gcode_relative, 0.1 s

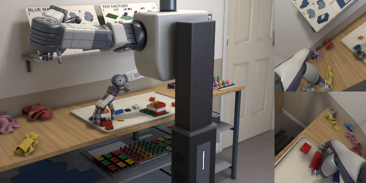R 425 113 33, 0 0 -100, 0 100 0, 75, tips 15 2 124, 24 93 126, 7 92 125, -10 40 66, -21 39 59. L 379 380 397, 0 0 -100, -100 0 0, 96, tips 15 12 123, 21 -106 124, 4 -106 125, -13 -107 122, -28 -104 102. Base. Camera -1052 956 658, 78 -56 -27, -59 -81 -3

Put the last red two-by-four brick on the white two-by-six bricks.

T1 G91 G1 X0.3 Y-0.3 Z-2.3 A0.0 B0.0 C0.0 S66.3
T1 M100 (thumb) 0.1 2.9 0.0
T1 M100 (index) 0.0 -2.1 0.0
T1 M100 (middle) 0.0 -2.6 0.0
